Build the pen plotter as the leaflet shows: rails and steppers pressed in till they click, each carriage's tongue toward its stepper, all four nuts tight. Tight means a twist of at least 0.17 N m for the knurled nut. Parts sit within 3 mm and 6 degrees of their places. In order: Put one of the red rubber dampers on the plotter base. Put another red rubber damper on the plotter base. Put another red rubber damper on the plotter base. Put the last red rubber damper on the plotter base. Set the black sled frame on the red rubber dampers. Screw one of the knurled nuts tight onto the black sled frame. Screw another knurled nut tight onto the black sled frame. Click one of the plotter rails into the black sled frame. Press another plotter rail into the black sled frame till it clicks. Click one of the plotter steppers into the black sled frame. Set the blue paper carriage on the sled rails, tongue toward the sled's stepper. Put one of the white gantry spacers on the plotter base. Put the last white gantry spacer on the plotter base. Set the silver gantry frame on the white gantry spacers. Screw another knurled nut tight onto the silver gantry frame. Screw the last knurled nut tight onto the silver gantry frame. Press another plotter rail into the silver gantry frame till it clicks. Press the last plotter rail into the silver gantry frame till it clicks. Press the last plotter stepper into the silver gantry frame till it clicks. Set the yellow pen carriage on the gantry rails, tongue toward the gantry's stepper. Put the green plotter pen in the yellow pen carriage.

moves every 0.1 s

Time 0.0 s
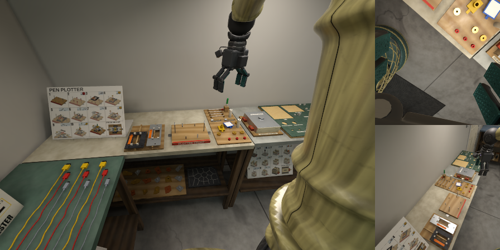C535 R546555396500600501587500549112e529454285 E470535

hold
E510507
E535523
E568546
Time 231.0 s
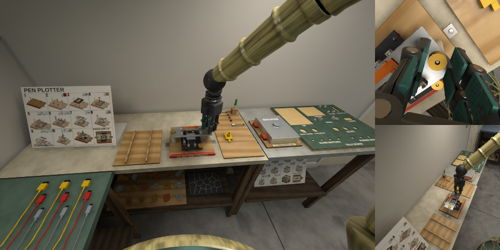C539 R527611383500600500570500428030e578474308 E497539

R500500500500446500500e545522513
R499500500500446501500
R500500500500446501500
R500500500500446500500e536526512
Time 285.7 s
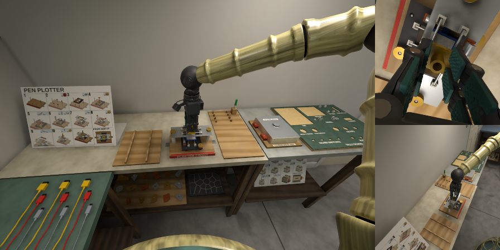C539 R505608381500600500479500598026e605505331 E497539

hold
hold
R500491500
R502482502
R513478513500501500500e512499493
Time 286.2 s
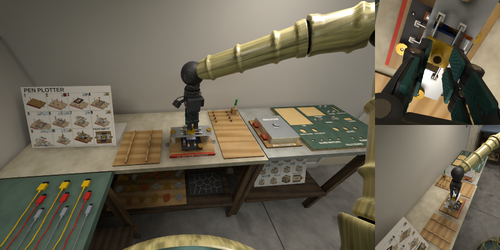C539 R507603382500600500479500598026e605504329 E497539

R527481527500502500500e519506494
R540488539500503500500e522510495
R547494546500503500500e521514498
R549497549500503500500e519516500
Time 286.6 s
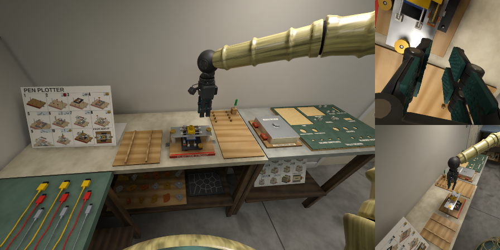C539 R524598399500600500483500599026e614508327 E497539

R550500549500503499500e516516502
R550501549501503499500e512516504
R550501549501503499500e509515505
R550502549501503499500e506516507
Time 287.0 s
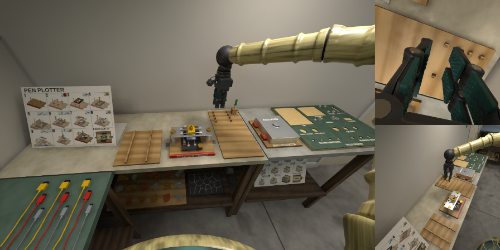C539 R546598420500600500488500599026e620515329 E497539

R549502549501503500500e503516508
R547503547501503500500e500517510
R544503544501502499500e497517512
R538504538501502499500
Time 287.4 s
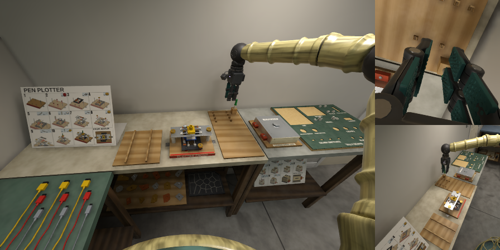C539 R567599440499600499491501600026e620523333 E497539

R531506532
R521506522501501499500
R511507512
R504504505
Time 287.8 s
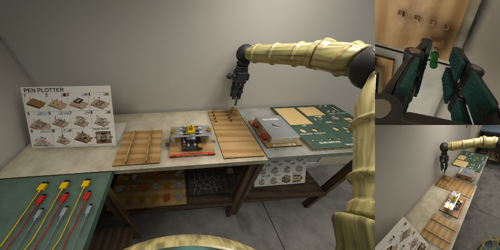C539 R575602448500600500493500600026e618528337 E497539

R500501501
hold
hold
hold
hold
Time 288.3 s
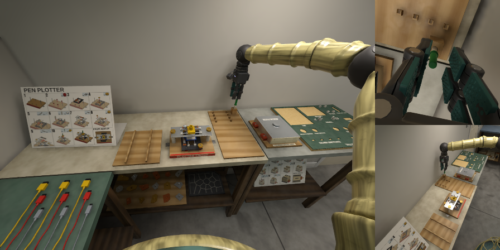C539 R575602448500600500493500600026e618528337 E497539

R499506499
R498513498
R499519498
R500520498e504510503
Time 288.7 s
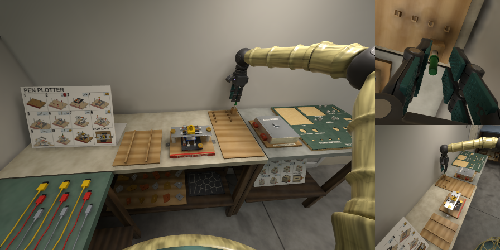C539 R575607448500600500493500600026e619529338 E497539

R500517499
R499512500
R499506500
hold
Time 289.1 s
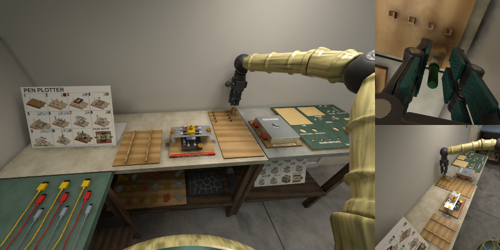C539 R575613448500600500493500600026e619532338 E497539

R500499499
hold
hold
hold
R499499500500500500474
